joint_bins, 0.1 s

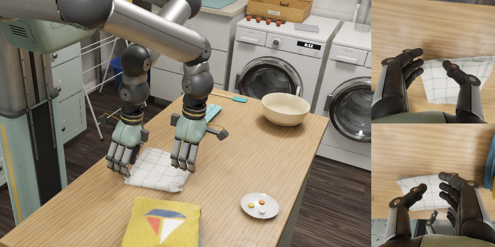R joints 101 15 -123 85 -62 16 -116, 560 -94 80, -5 0 -100, 10 -99 -1, 24, tips 0 -21 145, 23 19 146, 0 20 147, -23 19 147. L joints 86 -11 -109 84 -69 3 94, 394 -137 34, -9 -3 -100, 1 100 -3, 38, tips 0 28 145, 23 -28 147, 0 -27 147, -23 -27 147. Torso joints 842. Base. Camera 915 -909 708, -36 79 -50, 89 44 6

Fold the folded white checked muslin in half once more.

128 128 128 128 128 128 128 48 128 128 128 128 128 128 128 128 128 128 128 128 127 127 128 126 128 128 129 64 128 128 128 128 128 128 128 128 128 128 128 128 128 128 128 128
